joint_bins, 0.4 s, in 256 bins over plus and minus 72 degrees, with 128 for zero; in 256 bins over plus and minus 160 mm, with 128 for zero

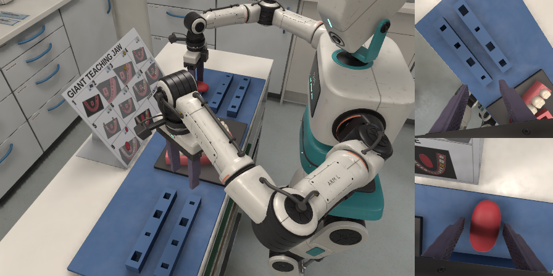R joints 92 40 -88 82 91 -94 -131, 537 -242 46, 0 0 -100, -14 -99 0, 76. L joints 108 57 -85 98 104 -108 -83, 445 306 177, 0 -1 -100, 80 -60 0, 60. Torso joints 353. Base. Camera 298 786 799, 13 -70 -70, -98 -19 0

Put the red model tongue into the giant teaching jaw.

128 128 128 128 128 128 128 151 126 133 129 115 121 125 108 119 128 128 128 128
